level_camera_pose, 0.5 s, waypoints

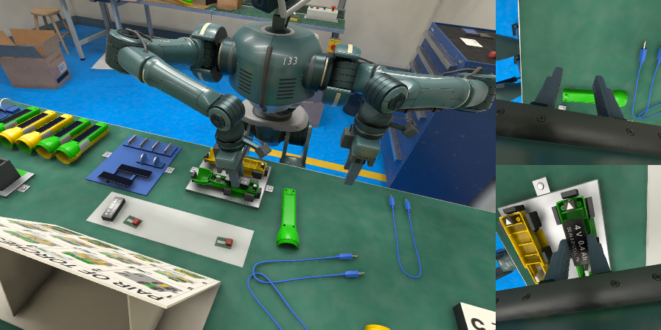R 4 509 504, 14 99 6, -28 10 -96, 25. L 273 437 468, 0 100 0, -27 0 -96, 44. Base. Camera 571, 4 67 74, 100 -6 0
R501627376514599506472510404025 L568609367500600500473500404044 B500500500

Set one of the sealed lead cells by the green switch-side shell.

R501629376511599504472507404020
